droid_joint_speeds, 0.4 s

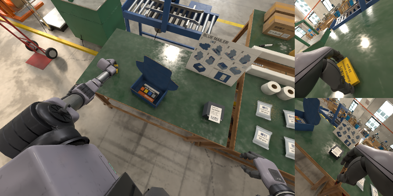R joints 2 41 122 55 -75 -11, 470 -330 1094, 7 5 -100, 82 57 8, 28, tips 15 25 125, 22 69 125, 5 68 125, -13 69 121, -33 69 109. L joints 8 37 46 17 -29 38, 401 699 835, 1 1 -100, -67 -74 -2, 79, tips 14 -1 125, 25 -94 125, 5 -95 125, -15 -93 121, -37 -89 109. Torso joints 609. Base. Camera 198 41 1696, 25 27 -93, 73 -68 0

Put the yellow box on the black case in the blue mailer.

[0.00, 0.00, 0.00, 0.00, 0.00, 0.00, 0.71, 0.000, 0.000, 0.000, 0.000, 0.000, 0.000, 0.000, 0.000, 0.000, 0.000, 0.000, 0.000, 0.000, 0.000, 0.000, -0.40, 0.29, 0.77, 0.11, -0.43, 0.34, 0.33, 0.001, 0.003, 0.000, 0.000, 0.003, 0.000, 0.000, 0.004, 0.000, 0.000, 0.000, 0.000, 0.000, 0.000, 0.000, 0.000, 0.000, 0.000, 0.000]
